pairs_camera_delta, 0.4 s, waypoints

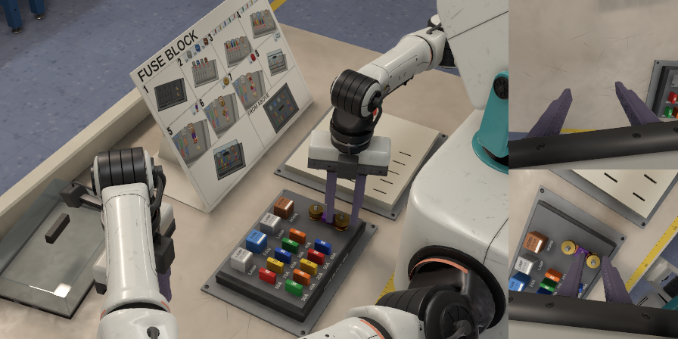R 154 79 1282, 0 75 66, 99 11 -12, 31. L -144 201 993, 1 75 66, 33 -63 70, 80. Base. Camera 953, 0 -75 -66

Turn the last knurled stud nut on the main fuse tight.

R: position x=+0 y=+1 z=-1 rotation rx=-0.1 ry=-18.9 rz=-16.7 | L: position x=+0 y=+0 z=+0 | base forward=+0 left=+0 turn_left=+0.0
